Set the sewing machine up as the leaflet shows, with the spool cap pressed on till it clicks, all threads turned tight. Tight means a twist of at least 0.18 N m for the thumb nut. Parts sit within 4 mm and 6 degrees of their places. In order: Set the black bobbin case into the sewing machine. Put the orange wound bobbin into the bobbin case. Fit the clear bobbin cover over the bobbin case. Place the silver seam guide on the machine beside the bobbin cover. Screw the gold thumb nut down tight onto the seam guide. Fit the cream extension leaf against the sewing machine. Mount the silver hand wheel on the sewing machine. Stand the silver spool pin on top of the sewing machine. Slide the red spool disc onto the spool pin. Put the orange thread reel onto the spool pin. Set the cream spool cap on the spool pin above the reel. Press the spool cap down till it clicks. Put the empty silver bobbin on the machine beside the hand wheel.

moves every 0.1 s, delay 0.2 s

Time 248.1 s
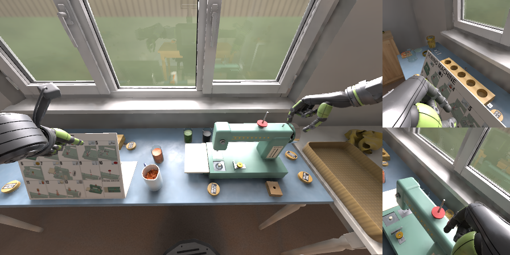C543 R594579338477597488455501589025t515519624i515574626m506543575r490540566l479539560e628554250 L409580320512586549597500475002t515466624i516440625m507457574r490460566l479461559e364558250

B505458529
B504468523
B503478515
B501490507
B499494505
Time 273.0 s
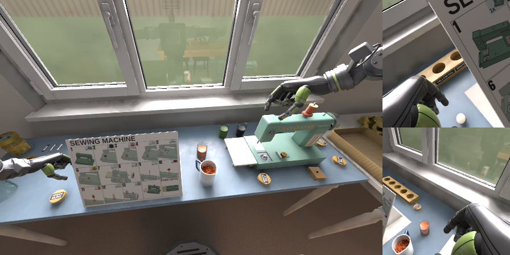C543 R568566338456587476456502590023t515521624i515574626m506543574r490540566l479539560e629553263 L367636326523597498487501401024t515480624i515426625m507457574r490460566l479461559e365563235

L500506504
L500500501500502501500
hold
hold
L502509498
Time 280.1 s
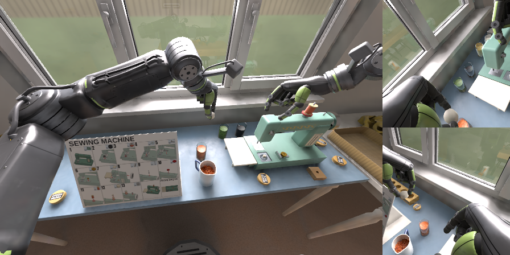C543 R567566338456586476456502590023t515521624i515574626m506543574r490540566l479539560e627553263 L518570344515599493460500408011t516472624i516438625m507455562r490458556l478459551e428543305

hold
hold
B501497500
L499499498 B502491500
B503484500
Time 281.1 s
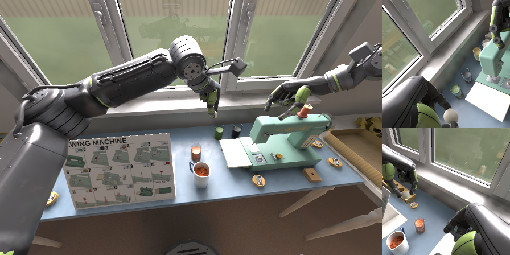C543 R568566338456587476456502590023t515521624i515574626m506543574r490540566l479539560e629553263 L519570344516598493459500409011t516472624i516438625m507455562r490458556l478459551e430543305

B508452500
B509449499
B510446499
B510444499
B510443500
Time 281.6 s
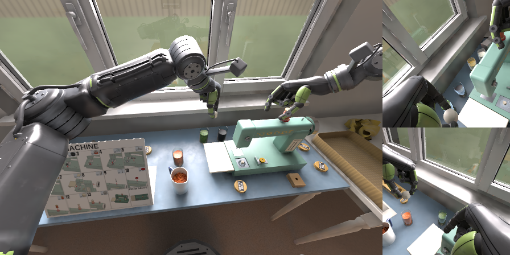C543 R568566338456586476456502590023t515521624i515574626m506543574r490540566l479539560e628553263 L519570344516598493459500409011t516472624i515438625m507455562r490457556l478459551e429543305

B510442500
B510443499
B510443499
B509445499
B509448500
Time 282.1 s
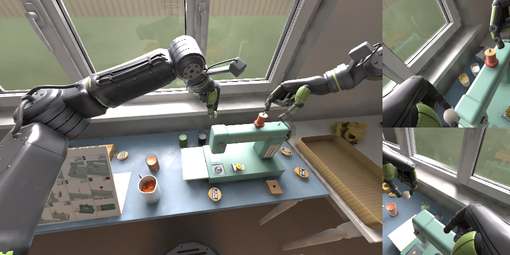C543 R567566338456586476456502590023t515521624i515574626m506543574r490540566l479539560e628553263 L519570344516598493459500409011t516472624i515438625m507455562r490457556l478459551e429543305

B509451500
B508455499
B507459499
B506464500
B505470500
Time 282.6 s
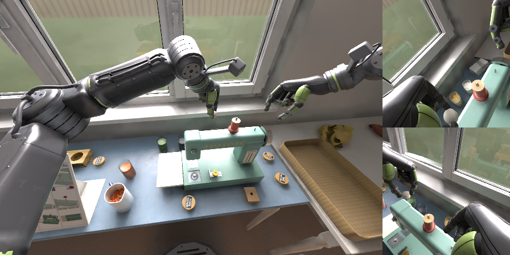C543 R567566338456586476456502590023t515521624i515574626m506543574r490540566l479539560e627553263 L518570344516598493459500409011t516472624i515438625m507455562r490457556l478459551e428543305

B504476500
B504482500
B503488500
hold
hold
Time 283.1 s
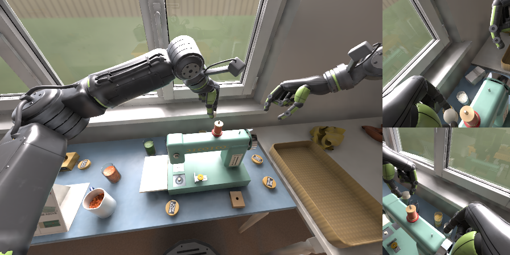C543 R566566337455586476456502590023t515521624i515574626m506543574r490540566l479539560e627553263 L518570344516598493459500409011t516472624i515438625m507455562r490457556l478459551e427543305

hold
hold
hold
hold
hold
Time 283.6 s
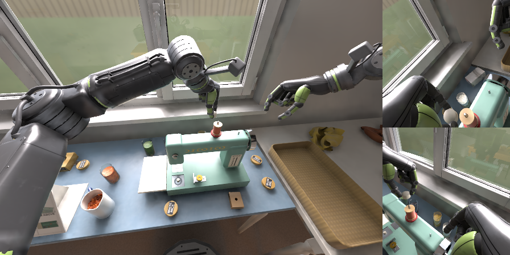C543 R567566338456587477456502590023t515521624i515574626m506543574r490540566l479539560e628553263 L519570344516598493459500409011t516472624i515438625m507455562r490457556l478459551e429543305

hold
hold
hold
L505500494500500501500
L512501490500500502500
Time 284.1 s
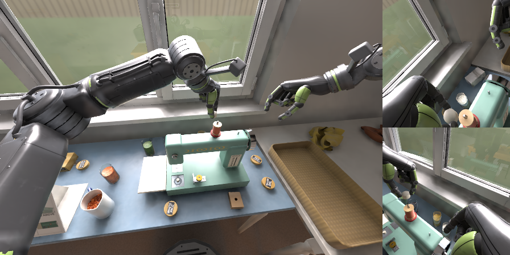C543 R567566338456586476456502590023t515521624i515574626m506543574r490540566l479539560e628553263 L519570344516598493459500409011t516472624i515438625m507455562r490457556l478459551e429543305

L512502490500500502500
L508502493
L503503496
L499505500
L498503501500500500500
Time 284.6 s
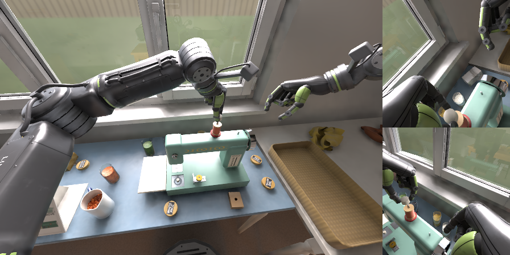C543 R567566338456586476456502590023t515521624i515574626m506543574r490540566l479539560e627553263 L523571341513599492459499409011t516472624i515438625m507455562r490457556l478459551e433543306

hold
hold
L499499498
Lt501489497i501508498
L498501499
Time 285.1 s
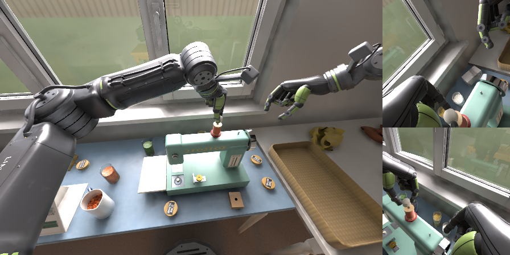C543 R567566338456586476456502590023t515521624i515574626m506543574r490540566l479539560e628553263 L524573341513599492459498409011t516472624i515438625m507455562r490457556l478459551e433543306

L498502500
R499499499 L498502501
L499501500
L499501500
hold
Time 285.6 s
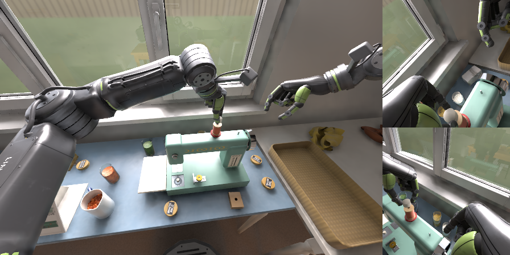C543 R567566338456586476456502590023t515521624i515574626m506543574r490540566l479539560e628553263 L523574341513599492459498409010t516471624i515437625m507455562r490457556l478459551e433544306

L499500499
L499501499
L499502499
hold
L499500498
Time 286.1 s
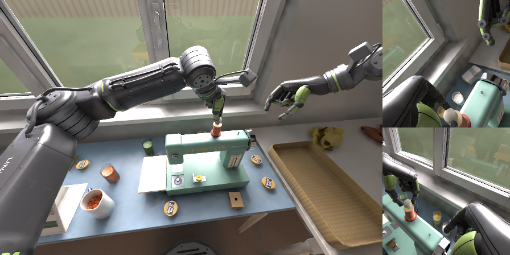C543 R567566338456586476456502590023t515521624i515574626m506543574r490540566l479539560e628553263 L523575342513599492459498409010t516471624i515437626m507455562r490457556l478459551e433545306

hold
hold
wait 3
L498498499
hold
hold
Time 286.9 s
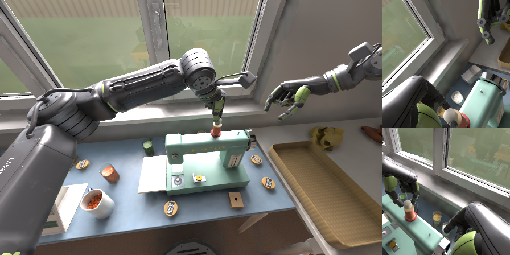C543 R567566338456586476456502590023t515521624i515574626m506543574r490540566l479539560e628553263 L523575342513599492459498409010t516471624i515437626m507455562r490457556l478459551e433545306

hold
L499501498
L499503498
L499503499t500491497i502510497
L499502499
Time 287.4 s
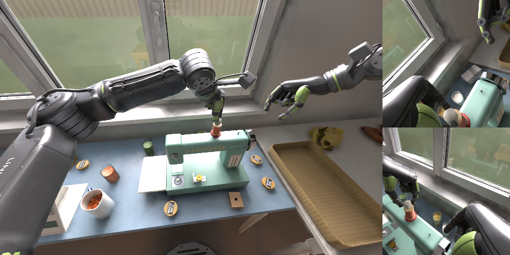C543 R567566338456586476456502590023t515521624i515574626m506543574r490540566l479539560e628553263 L523576342513599492459498409010t516471624i515437626m507455562r490457556l478459551e432545306

hold
hold
hold
Lt500495499i500505499
Lt501500500i499500500
Lt500502500i500498500
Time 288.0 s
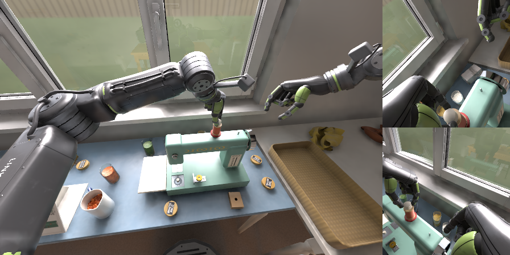C543 R567566338456586476456502590023t515521624i515574626m506543574r490540566l479539560e628553263 L523577342513599492459498409010t515471624i516437625m507455562r490457556l478459551e432546306

Lt500504500i500496500
Lt500504500i501496500
Li500496500m500500501r500500501
Lt500501500i500497500m500501505r500501502l500501501
Lm500501506r500502506l500502505
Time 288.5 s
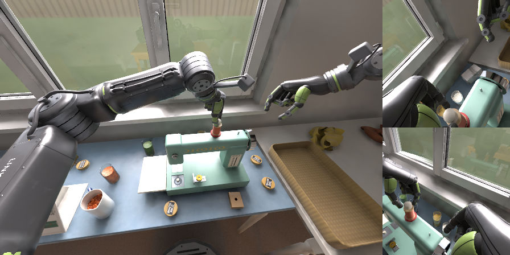C543 R567566338456586476456502590023t515521624i515574626m506543574r490540566l479539560e628553263 L523577342513599492459498409016t515475624i515433626m507455562r490457556l478459551e432546306

Li500498500m499500506r500501504l500501504
Lm499500506l501501506
L499496499t500500501m500501505r500502503
L499490498501500502500m500501504r500502504l501501504
L500487497503500506500m500500502l500500502
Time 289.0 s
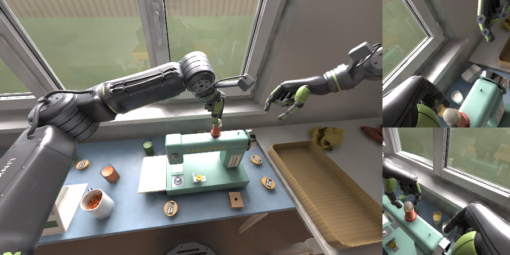C543 R567566338456586476456502590023t515521624i515574626m506543574r490540566l479539560e628553263 L523577342513599492459498409019t515476624i516430626m506456570r490459561l478460555e432546306

L502488497506500510500r500500502
L502492497506500510500m500500501
L501496498504500506500r500499501
Lr500499501
hold
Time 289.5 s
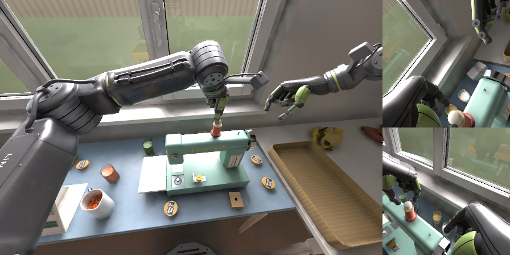C543 R567566338456586476456502590023t515521624i515574626m506543574r490540566l479539560e628553263 L523572341501600499459500409019t515476625i516429626m506456574r490461565l478461559e438539305

hold
hold
hold
L500499498
hold
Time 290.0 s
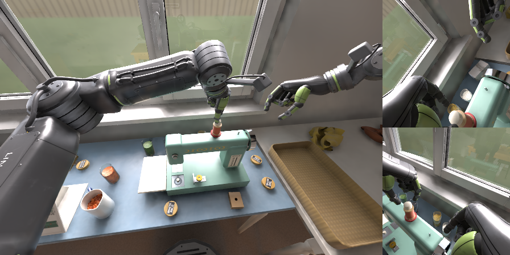C543 R567566338456586476456502590023t515521624i515574626m506543574r490540566l479539560e628553263 L523572342500600500459500409019t515476625i516429626m506457574r490460566l478461559e438539305

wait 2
Lt500494500i500505500
hold
Lt500494500i500505500
Lt500495500i500506500
Lt500495500i500506500
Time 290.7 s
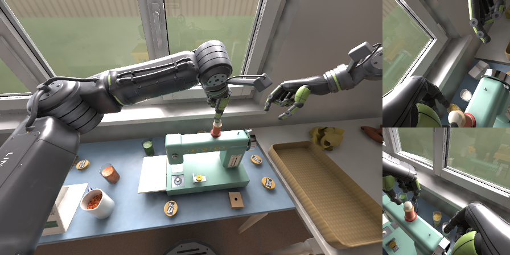C543 R567566338456586476456502590023t515521624i515574626m506543574r490540566l479539560e628553263 L524572341500600500459500409013t515472625i516432626m506457574r490460566l478461559e438539305

Lt500495500i500506500
Lt499495500i500506500
Lt499494500i500506500
Lt500494500i501506500
Lt500494499i501507499
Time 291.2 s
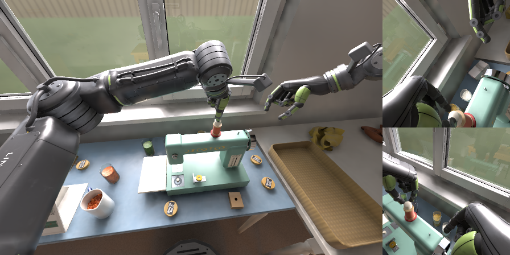C543 R567566338456586476456502590023t515521624i515574626m506543574r490540566l479539560e628553263 L524572341500600500459500409002t515465625i516441626m506457574r490460566l478461559e438539305

Lt501495498i501506498
Lt502485494i503516494m500500498r500500498l501500499
Lt502481492i503518492m500500497r500500497l501500497
Lt501491497i501509497m500500497r500500497l501499497
Lt500497499i499503499m500500497r500500497
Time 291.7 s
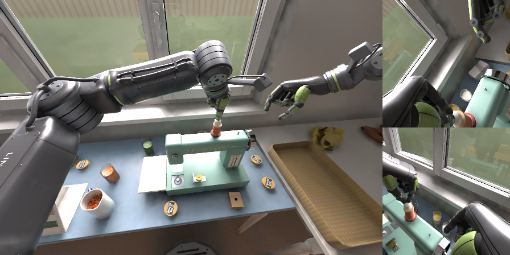C543 R567566338456586476456502590023t515521624i515574626m506543574r490540566l479539560e628553263 L524572341500600500459500409000t515459624i517448625m506457574r490460565l478461559e438539305

Lt500498499i498502499m500500497r500500497l500500498
Li500503499m500500497l500500498
Lm500500497r500499498
Lm500500499
Lr500499500
L499500499
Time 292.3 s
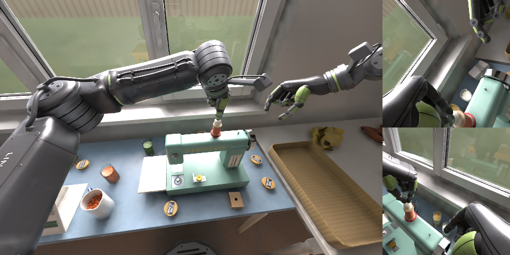C543 R567566338456586476456502590023t515521624i515574626m506543574r490540566l479539560e628553263 L524572341500600500459500409000t515459624i517448626m506456568r490459560l479460555e438539305

L499502499
L499504498
L499505498
L499506499
L499508499t501493498i501506498m500500501l500500501
L498513498499500500500r500500501
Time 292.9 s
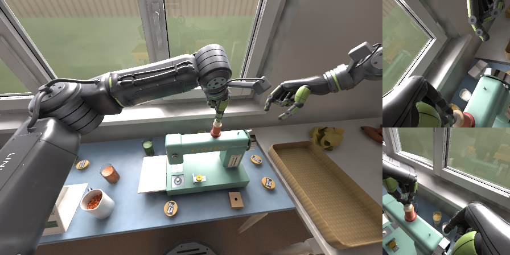C543 R567566338456586476456502590023t515521624i515574626m506543574r490540566l479539560e628553263 L524574341500600501459501409000t515459624i517448626m506457568r490459560l479460554e438540306

L498519499m500500502r500500502
L498521499i500507497l501500501e499507501
Li500507497
hold
L498521500
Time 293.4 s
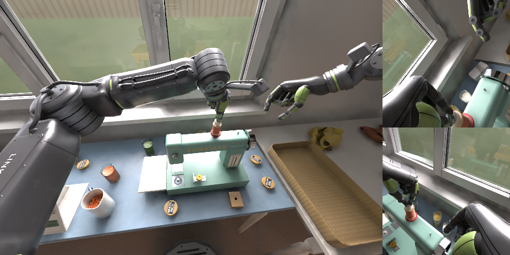C542 R567566338456587477456502590023t515521624i515574626m506543574r490540566l479539560e628553265 L524574342502600502459503409000t514459624i517447626m506457570r490459562l479460556e438541307

hold
hold
L497512500m500500501l500500501
L497504500t502499500i500502499r500500501
L498499500t501510500i499490500m500500503r500500502l500500502
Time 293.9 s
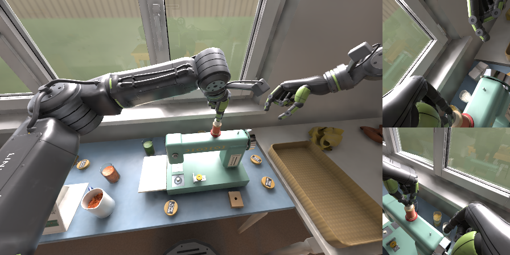C542 R567566338456586477456502590023t515521624i515574626m506543574r490540566l479539560e628553265 L524574342501600502459503409000t513459624i516446626m506457570r490459562l479460556e438540307

L499495499t502518500i499482500m500500504r500501503l500501503
L499493498t501519500i499482500m500500502
L499494497t500512500m500500501
L499496497t500504500r500500501
hold
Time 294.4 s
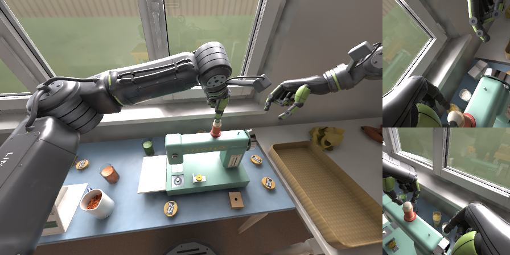C543 R567566338456586476456502590023t515521624i515574626m506543574r490540566l479539560e627553263 L524573341500600500459500409015t515474624i516432625m506457574r490460565l479461559e438539305

hold
hold
hold
L498500499
L498504498
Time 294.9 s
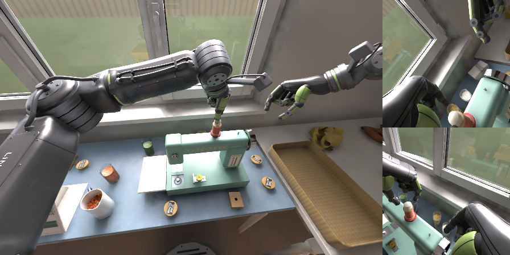C543 R567566338456586476456502590023t515521624i515574626m506543574r490540566l479539560e628553263 L524572341500600500459500409021t515478624i515428625m506457574r490460566l479461560e438538305

L498508498
L498509499
L498509499
L499505498
hold
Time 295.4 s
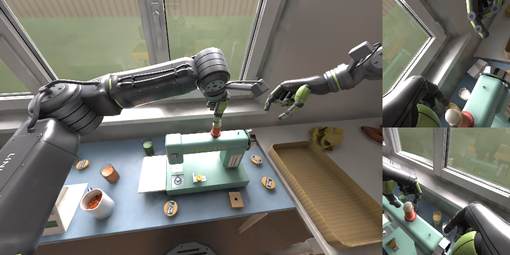C543 R567566338456586476456502590023t515521624i515574626m506543574r490540566l479539560e628553263 L523576341500600500459500409021t515478624i515428625m506457574r490460566l479461560e438540306

hold
L499499499t500495500i500504500
hold
hold
Lt500497500i500504500
Lt500497500
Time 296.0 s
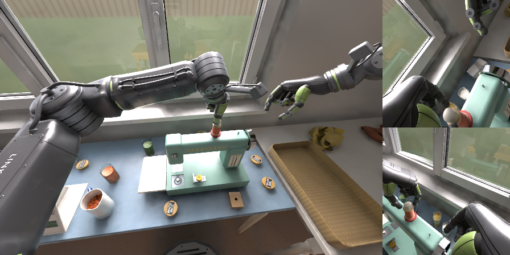C543 R567566338456586476456502590023t515521624i515574626m506543574r490540566l479539560e628553263 L523577341500600500459500409016t515474624i515431625m506457574r490460566l479461560e437541306

Lt500497500i500504500
Lt500497500i500504500
Lt500496500i500504500
Lt500498499i500502499
Lt500493498i500506498m500500498r500500498l500500498
Lt500491497i501509497m500500497r500500497l501500497
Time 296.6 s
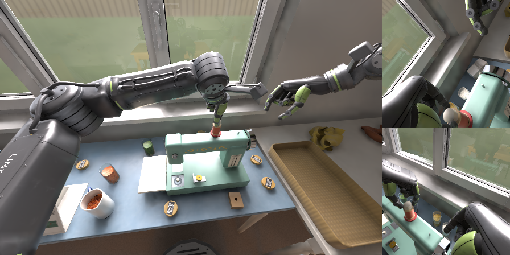C543 R567566338456586476456502590023t515521624i515574626m506543574r490540566l479539560e628553263 L523577341500600500459500409010t515471625i515435626m506457574r490460566l479461560e437541306

Lm500500497
Lt501491498m500500497r500500497l501499497
Lm500500497r500500497
Lm500500497l500500498
Lm500500497r500500497l500500498
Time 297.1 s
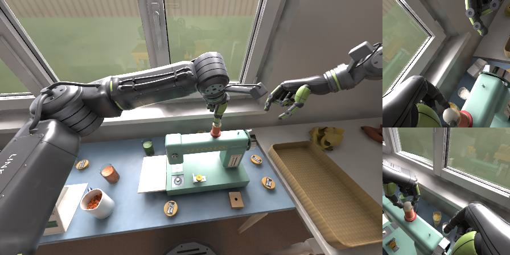C543 R567566338456586476456502590023t515521624i515574626m506543574r490540566l479539560e628553263 L523577341500600500459500409009t515470624i515436625m507456570r491460562l479460556e437541306

hold
Lm500500497r499500497l500499498
hold
Lm500500497r500499498l500499498
hold
hold
